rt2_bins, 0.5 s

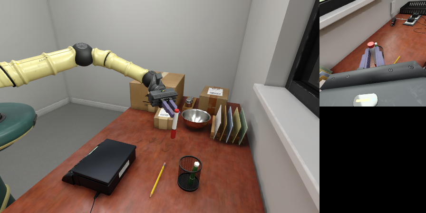R 693 -215 240, 5 -93 -35, -100 -5 0, 15. Camera 393 -692 527, 40 81 -42, 90 -44 2

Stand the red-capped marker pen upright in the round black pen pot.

0 127 111 128 114 125 123 255
